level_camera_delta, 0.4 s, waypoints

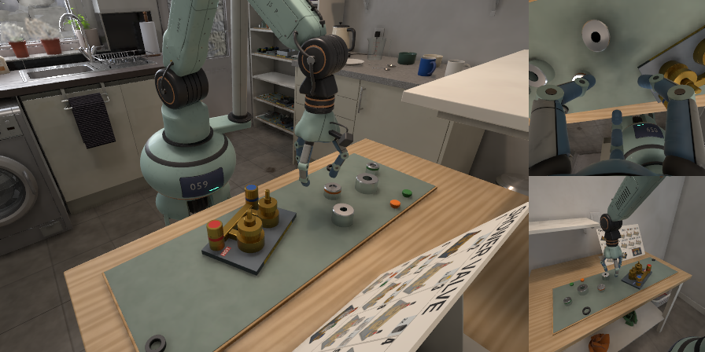R 107 352 604, -1 100 0, -100 -1 3, 70, tips 0 -43 147, 37 21 146, -38 22 146. Base. Camera 469, -1 51 86, 100 2 0

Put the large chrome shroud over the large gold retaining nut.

R640542577500500499501t500500500i500500500m500500500
